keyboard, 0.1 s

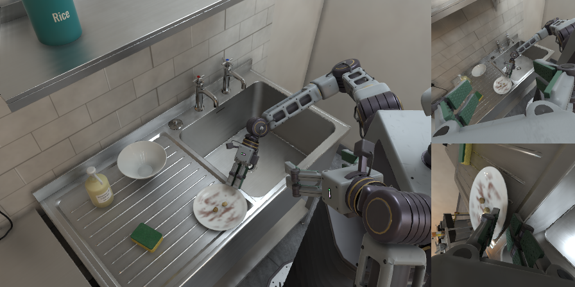R 80 1103 774, -37 67 -65, 33 74 58, 26. L 206 555 428, -23 55 80, 96 1 27, 112. Camera 1414, 1 75 66, 100 -1 0

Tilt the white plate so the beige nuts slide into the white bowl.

R> a3 f1 s5 L> d1
